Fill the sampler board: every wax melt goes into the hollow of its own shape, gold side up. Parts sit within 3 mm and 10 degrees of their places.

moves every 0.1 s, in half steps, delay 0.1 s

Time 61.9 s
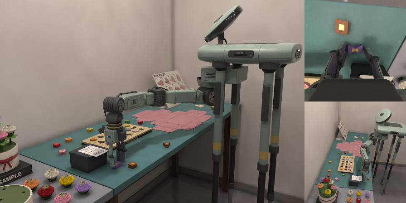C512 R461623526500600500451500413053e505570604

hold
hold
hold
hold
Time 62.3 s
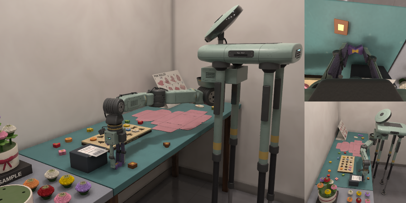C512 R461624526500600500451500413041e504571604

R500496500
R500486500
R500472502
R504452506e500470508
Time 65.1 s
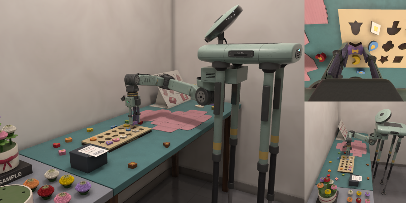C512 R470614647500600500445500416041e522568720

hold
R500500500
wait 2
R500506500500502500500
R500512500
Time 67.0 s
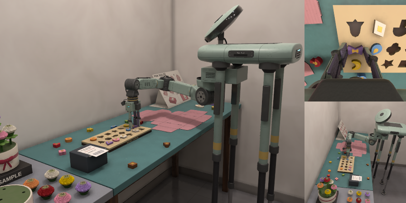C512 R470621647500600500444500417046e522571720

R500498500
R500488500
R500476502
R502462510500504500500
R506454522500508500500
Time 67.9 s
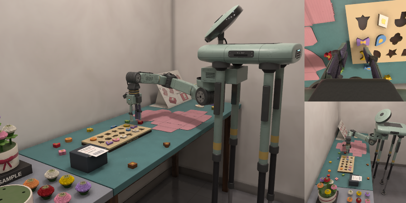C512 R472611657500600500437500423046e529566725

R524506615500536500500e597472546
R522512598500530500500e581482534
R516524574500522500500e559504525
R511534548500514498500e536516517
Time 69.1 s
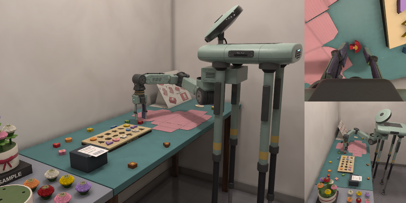C512 R478618685500600500417500445046e551566736

R500530498
R500522500500500500485
R500512500
hold
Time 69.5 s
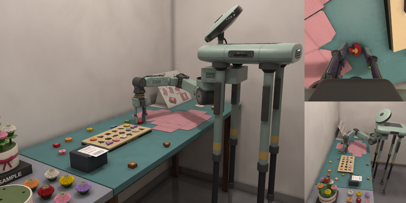C512 R478624685500600500417500445044e551569737

hold
hold
hold
R500496500500500500495
R500486500
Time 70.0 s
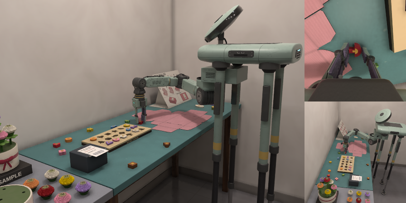C512 R478624685500600500417500445035e551570737

R498472500
R498452492500504500500e494470494
R496436480500508500500e484460488
R493438454500520500500e468454479
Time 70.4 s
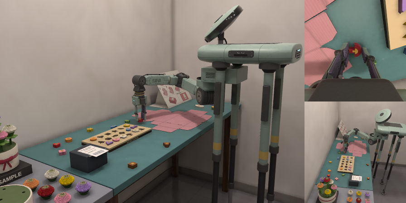C512 R478619684500600500416500446035e551567736

R486452426500534500500e451458471
R480474396500550500500e429460458
R479492378500560500500e417464448
R477500365498568500500e411464436
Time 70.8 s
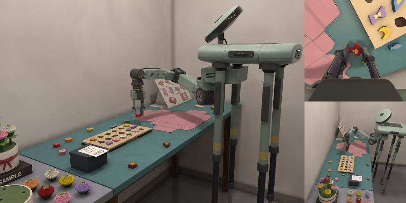C512 R475608670500600501406500466035e542558731

R475500363498570500500e412464426
R475500365498570500500e416466418
R477500365498570502500e420472414
R479502374500564502500e420504418
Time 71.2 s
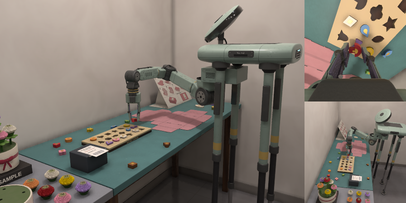C512 R470608643501600500401501513035e523550716

R480508388500556500500e428516422
R484522416498542500500e449514439
R489532442498528502500
R495530474498514502500
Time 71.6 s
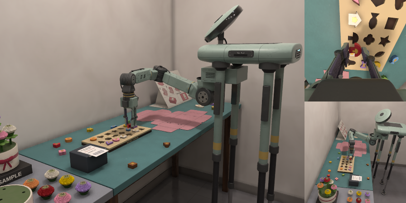C512 R467610620501600501414500550035e509551699

R498522492
R500512500
hold
hold
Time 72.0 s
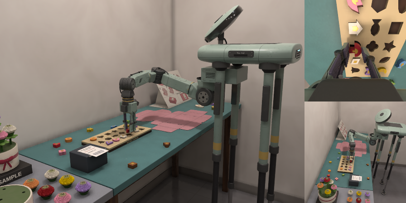C512 R466615616500600500417500555035e507553697

hold
R498506500500504500500
R498512500500506500500
R500514500
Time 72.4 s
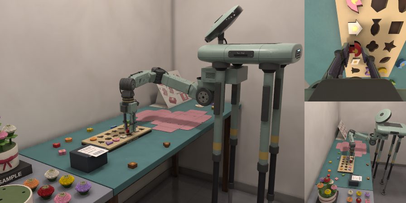C512 R466616616500600500418500557035e507553697

R500514500
R500514500
R500514500
R500510500
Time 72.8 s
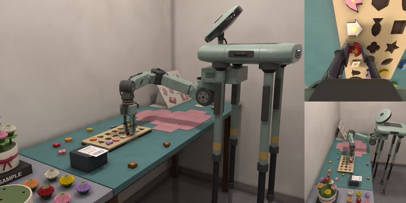C512 R466619616500600500418500558035e507554697

hold
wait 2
R500502500
R500506500502502500510
R500506500502502500505
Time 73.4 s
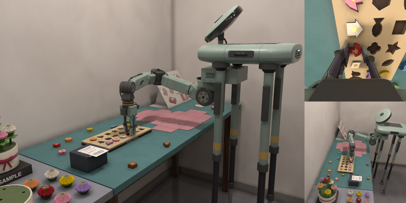C512 R466620616500600500418500558035e506555697

R500502500500500500500
hold
R500498500
R502488498
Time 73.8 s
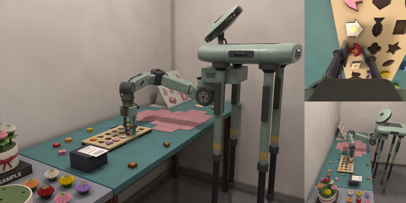C512 R466620616500600500419500558040e506555697

R502474498
R510458492500498500500e506474496
R524452485500496500506e506468492
R553466467500492500500e502474488
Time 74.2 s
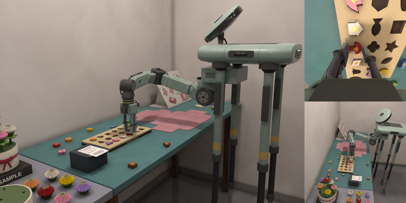C512 R467616616500600500418500558040e507553697

R577484450500490500500e496482482
R597496436500484500500e485502474
R610498428500480500500e473520463
R618500422500478498500e469516449
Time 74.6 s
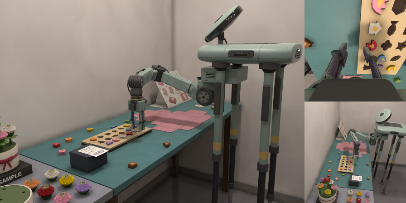C512 R481611607499600500414499552046e506549693

R614502424500480498500e471500439
R610504430500480498500e475490431
R597510438500484498500e479488434
R575524450500488498500e481500442
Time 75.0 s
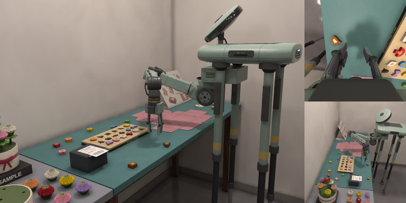C512 R504611592499600500408499538046e500550682

R551534465
R524532485498498498500
R508524494
R500512500
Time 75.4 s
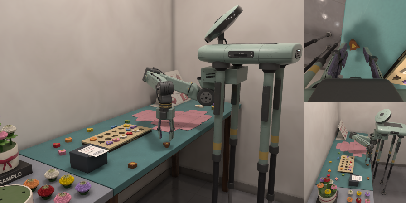C512 R516617584500600501406500533046e497551672

hold
hold
hold
R500514500
R500528500
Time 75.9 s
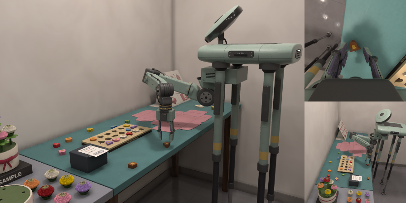C512 R516618584500600500406500533046e497552672

R500530500
R500522500500500500485
R500512500
hold
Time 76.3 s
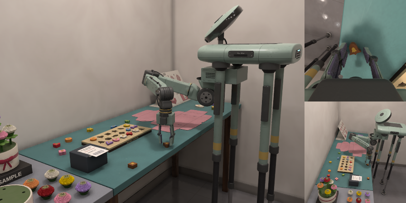C512 R516623584501600500406500533046e496554672

hold
hold
hold
R500498500500500500495
R500488500
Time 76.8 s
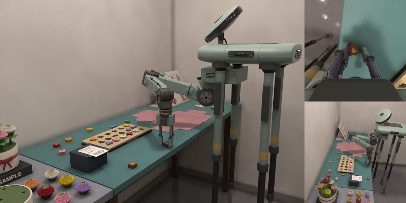C512 R516624584500600500406500533035e496555672

R500474500e506480500
R498454502500504502500
R496438506500510500500
R490438516500524500500e514480522
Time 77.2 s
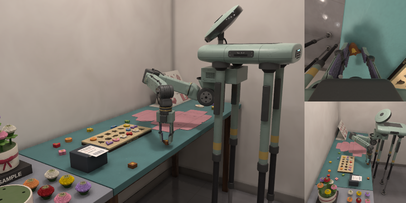C512 R516619584500600500406500534035e497551672

R483448528500540500500e509502532
R475470543502558500500e511508546
R467488557502570500500e523496560
R461498567500576500500e536482573
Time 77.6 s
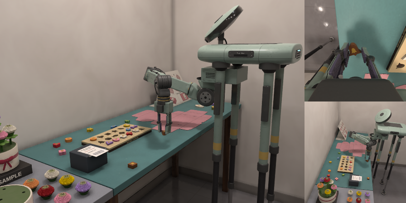C512 R513608589500600500418500557035e500550679

R456500575500578500500
R454500579500576500500e538506577
R452502579502576500500e532524573
R452500579502578500500
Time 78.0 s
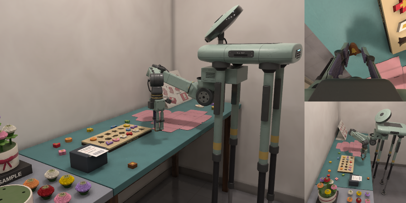C512 R504608604500600500459500591035e507549695

R452500579502578500500
R454500579500576500500
R454500577500574500500
R456500575500576502500e551482543
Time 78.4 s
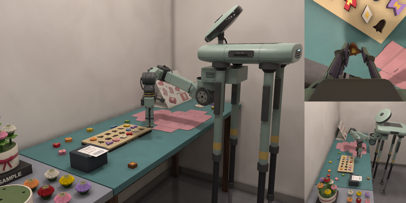C512 R494608620500600500513500599035e516550708

R458500571502576502500e547478535
R465502561502572500500e533500531
R471508549500564500500e515528524
R481522534500548500500
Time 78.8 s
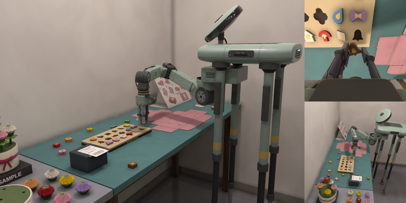C512 R486608635500600500561500579035e525548716

R488532520502532500500
R494530508502516500500
R498520502
R500510500
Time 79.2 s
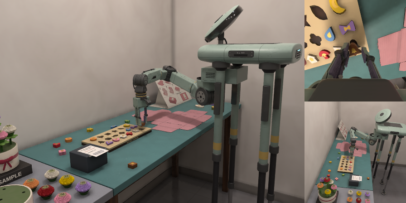C512 R483614640500600501580499561035e526553719

R500504500
hold
hold
R500506500
R500512500
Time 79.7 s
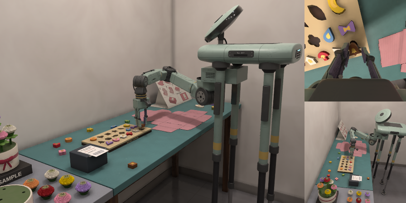C512 R483615640500600501579499561035e526553719

R500514500498502500500
R502512500
R502514500500500500500
R500514500
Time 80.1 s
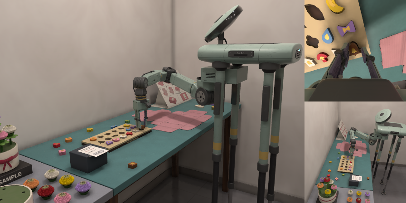C512 R483618640500600500580500560035e526555719

R500510500
R500504500
hold
hold
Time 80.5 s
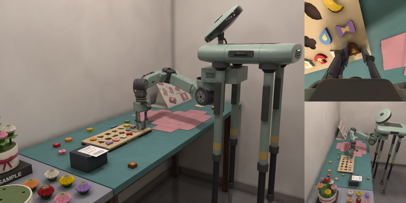C512 R483620640500600500580500560035e525556719

R500502500
R500506500500500500510
R500506500500500500505
hold
hold
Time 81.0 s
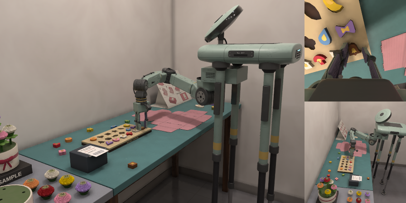C512 R483620640500600500580500560040e525556719

R500498500
R500488500
R500474502
R502458514e520476508
R503452532500502500504
